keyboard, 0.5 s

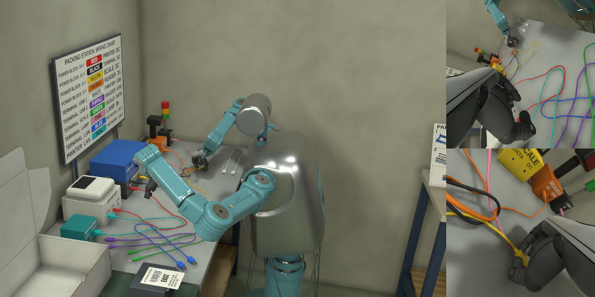R -69 975 1992, 12 98 13, -71 0 70, 2, tips 18 33 107, 18 57 109, 6 44 74. L -220 778 1381, -26 96 6, -20 0 -98, 12, tips 18 -28 106, 18 -66 107, 7 -43 74. Base. Camera 974, 2 40 92, 100 -4 0

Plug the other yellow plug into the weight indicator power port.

R> r2 x2 thumb 0 11 -3 index 1 -4 -4 middle 0 0 -4
